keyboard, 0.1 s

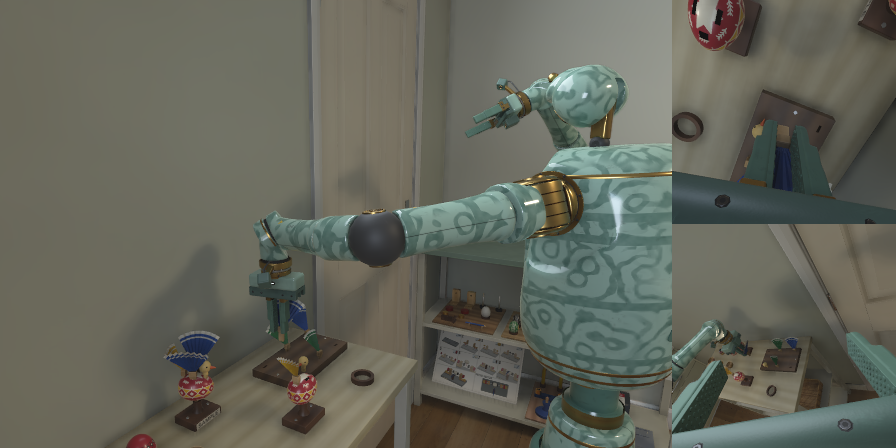R 388 15 1321, -91 41 -6, 10 34 93, 110. L -127 433 928, 2 100 -2, -93 2 37, 14. Base. Camera 585, 0 22 98, 100 1 0

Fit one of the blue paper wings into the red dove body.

L> d6 r2 s9 e10 x14
